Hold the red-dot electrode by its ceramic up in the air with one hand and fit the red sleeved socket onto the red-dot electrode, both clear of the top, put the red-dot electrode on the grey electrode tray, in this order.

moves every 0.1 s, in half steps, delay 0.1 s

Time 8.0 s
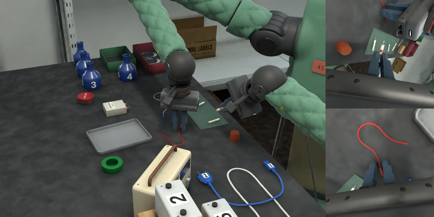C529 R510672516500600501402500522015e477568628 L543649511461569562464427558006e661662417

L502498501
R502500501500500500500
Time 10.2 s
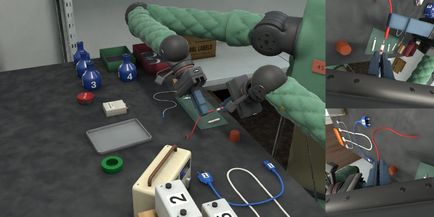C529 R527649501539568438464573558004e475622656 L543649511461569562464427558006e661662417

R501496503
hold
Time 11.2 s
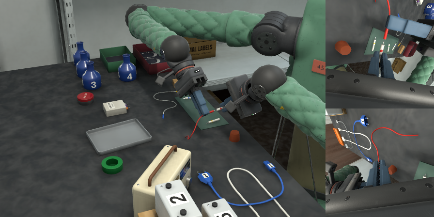C529 R528649501539568438464573558004e475624656 L542649512461569562464427558006e661662417

R506498502
hold
hold
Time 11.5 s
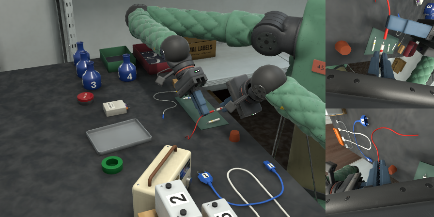C529 R528650501539568438464573558004e475623656 L542649512461569562464427558006e661662417

hold
R503496503
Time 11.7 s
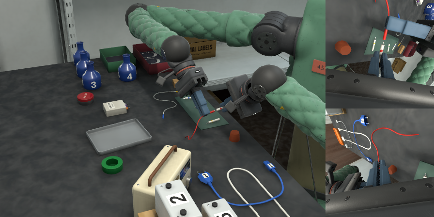C529 R528650501539568438464573558004e475623656 L542649512461569562464427558006e661662417

hold
R505496504
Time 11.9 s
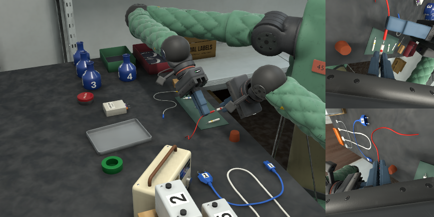C529 R528649501539568438464573558004e475624656 L542649512461569562464427558006e661662417

R509496505
R511496506
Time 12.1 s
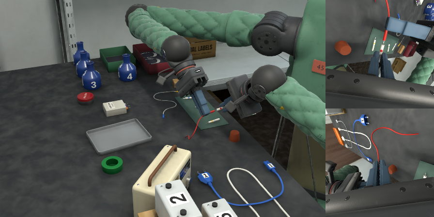C529 R529649502539568438464573558004e475624656 L543649512461569562464427558006e661662417

R514496509
R514498509
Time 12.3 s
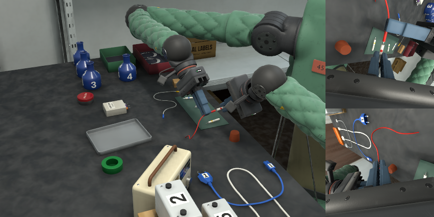C529 R530649502538568438464573558004e475625657 L543649512462569562464427558006e661662417

R516498509
R516498509
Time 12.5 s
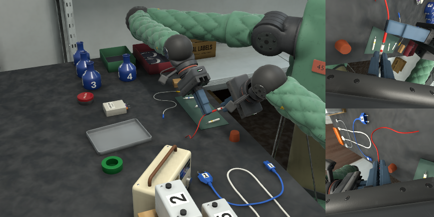C529 R530649502538568437464573558003e475627657 L543649512462569562464427558006e661662417

R516498509
hold
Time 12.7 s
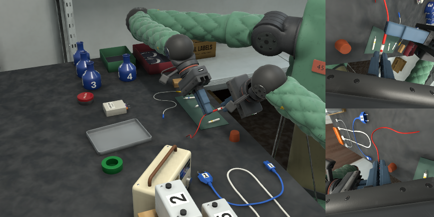C529 R531649503538568437464573558003e475627657 L543649512462569562464427558006e661662417

R509498505
R504498501
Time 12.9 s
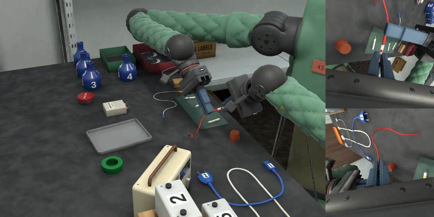C529 R531649503538568437464573557003e475628657 L543649512462569562464427558006e661662417

R499498497
hold
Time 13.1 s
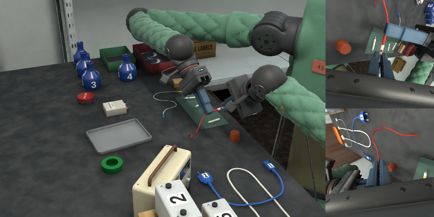C529 R531649503539568438464573558004e475627657 L543649512462569562464427558006e661662417

hold
R501496503
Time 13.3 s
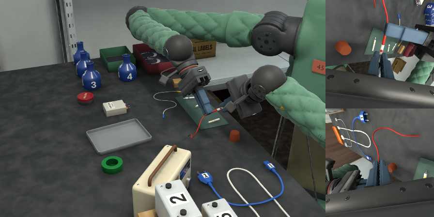C529 R531649502539568438464573558004e475626657 L542649511461569562464427558006e661662417

hold
R502498501500500500516
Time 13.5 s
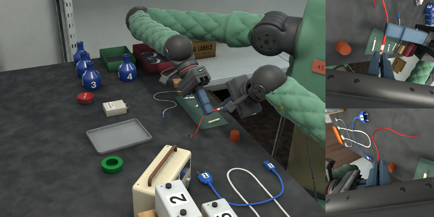C529 R530649503539568438464573558004e475626657 L542649512461569562464427558006e661662417

hold
hold
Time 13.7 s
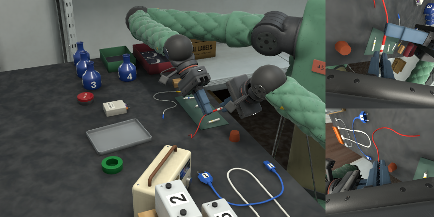C529 R531649502539568438464573558004e475626657 L542649511461569562464427558006e661662417

hold
R500494506
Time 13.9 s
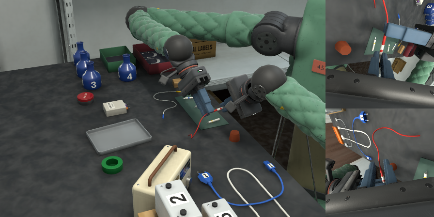C529 R530649502539568438464573558020e475626657 L542649511461569562464427558006e661662417

R492478518e507548511
R482460536e517592514
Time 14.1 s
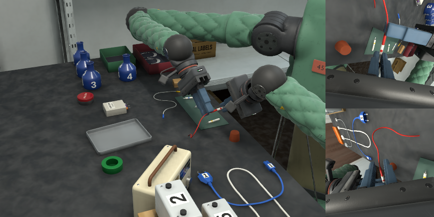C529 R530648504539568438464573558020e476631658 L543649511461568562464427558006e661662417

R469442555e525622513
R460430571e532624513 L499494502
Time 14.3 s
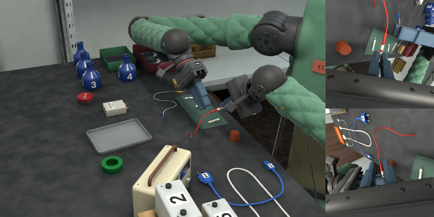C529 R527644507539568438464573558020e477637659 L542649512461569562464427558006e661662417

R454432582e536616512 L489480501496502499500
R497498501500500500500 L502500501500500500500
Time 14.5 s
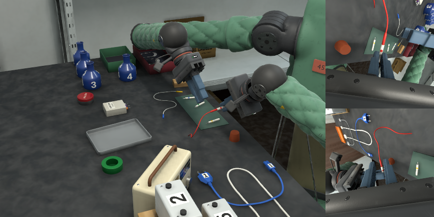C529 R527642509539568438464573558020e479645659 L542648511462569561464428559006e660660417

hold
R499496502
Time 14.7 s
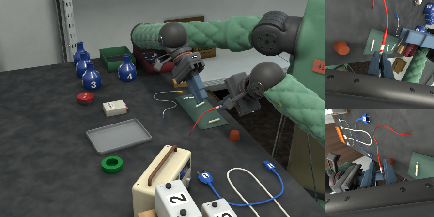C529 R526642509539568438463573557020e479645659 L543649511461568562464427558006e661662417

hold
hold
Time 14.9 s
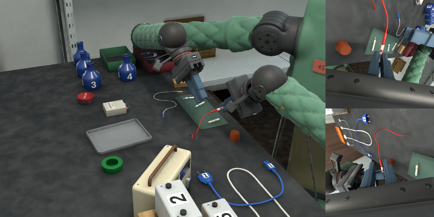C529 R526642509539568438463573558020e479645659 L543649511461568562464427558006e661662417

R501498503e498484499
Re498476506
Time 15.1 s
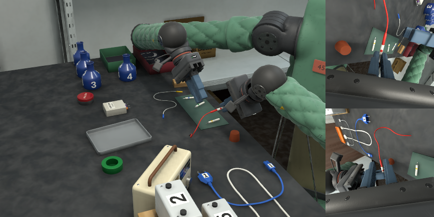C529 R526642509539568438463573558020e479645660 L543649511461568562464427558006e661662417

hold
Re497472501
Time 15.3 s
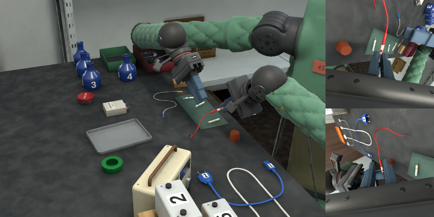C529 R526642509539568438464573557020e479644660 L542649512461569562464427558006e661662417

R504496501
R504496499
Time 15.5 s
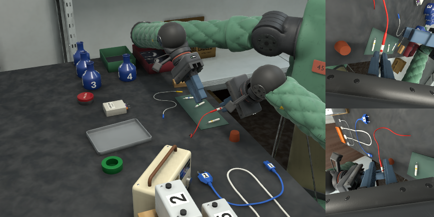C529 R526642510539568438464573557020e479642661 L542649512461569562464427558006e661662417

hold
L504498499
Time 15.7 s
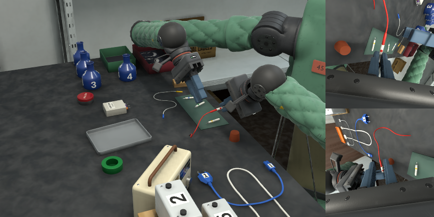C529 R526642509539568438464573557020e479641661 L542649512461569562464427558006e661662417

hold
R499498502
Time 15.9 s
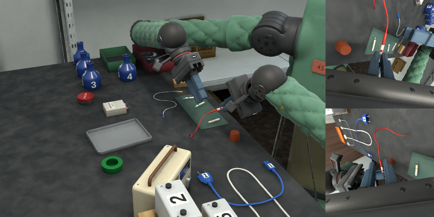C529 R526642509539568438464573557020e479641661 L543649511461569562464427558006e661662417

R475494500511500506500
R444490498521500513500
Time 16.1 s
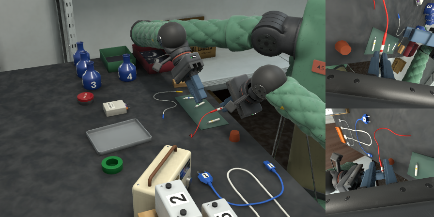C529 R524642509538570439463572559020e478639660 L542649512461569562464427558006e661662417

R408484499533500521500
R380482507540500526500 L502496501
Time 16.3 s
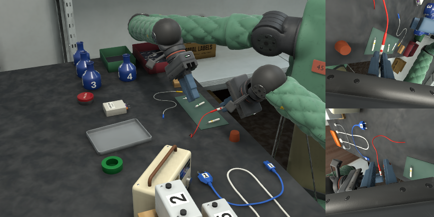C529 R515641509533578447458562566020e476628658 L543649512461569562464427558006e661662417

R367478521544500527500 L489482501496502499500
R362480535543500529500 L475464500490506497500
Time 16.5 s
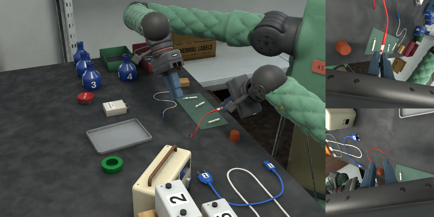C529 R504639510527586457454551573020e475621656 L542649511461569562464427558006e661662417

R364480548543500529500e496416473 L451442501477512493500
R364480556545500530500e498422474 L433430499466518489500
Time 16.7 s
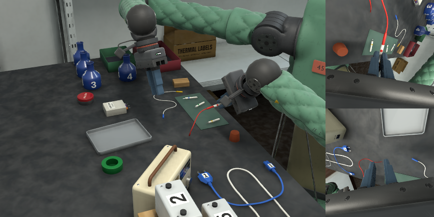C529 R490638514518594470450535579020e475611654 L539645511464572560464430562006e657658417

R367480559542502526500 L412434498458524488500
R367478558536502525500 L401448495456526488500
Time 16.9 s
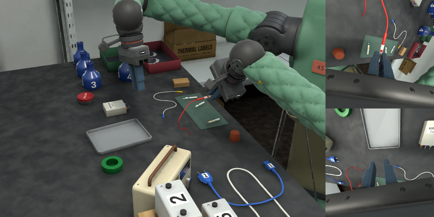C529 R476636519509598485447517583020e474604652 L531638511472581552466441573006e646645418

R371476554524500516500 L391466494454524485500
R371474552512500508500 L382482493454524487500e375384587
